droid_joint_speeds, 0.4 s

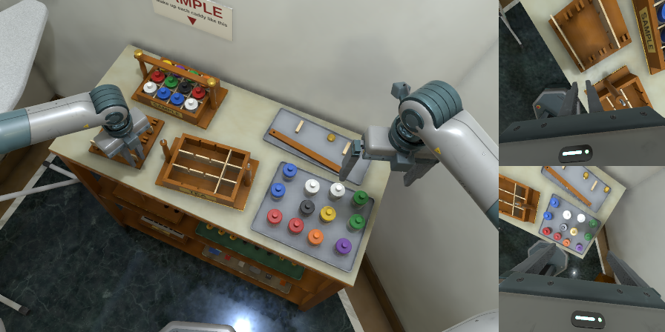R joints 132 60 -114 103 -68 98 -140, 537 -408 321, 0 0 -100, 0 -100 0, 128. L joints 96 33 -101 94 -86 82 -69, 643 174 98, 0 0 -100, 77 -63 0, 20. Torso joints 658. Base. Camera 175 -137 1087, 43 0 -90, 7 -100 3

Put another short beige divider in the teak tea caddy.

[0.00, 0.00, 0.00, 0.00, 0.00, 0.00, 0.00, 0.00, -0.04, 0.12, 0.00, -0.28, 0.01, 0.00, 0.27, 0.84, 0.000, 0.000, 0.000, 0.000]
